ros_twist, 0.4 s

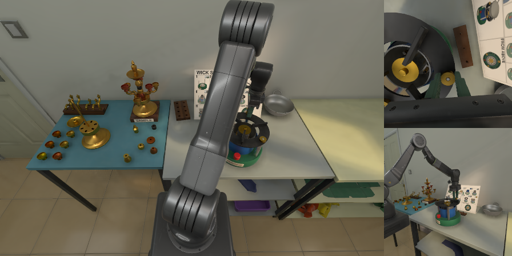R 555 -289 972, 0 0 -100, 98 -21 0, 27. Base. Head 0 48. Camera -89 -2 1575, 67 0 -75, 0 -100 0

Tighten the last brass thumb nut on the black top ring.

twist: {linear: {x: 0.000, y: 0.000, z: 0.000}, angular: {x: 0.00, y: 0.00, z: -1.73}}
gripper: {position: 0.023}
cmd_vel: {linear: {x: 0.000, y: 0.000}, angular: {z: 0.000}}
head: {pan: 0.00, tilt: 0.00}
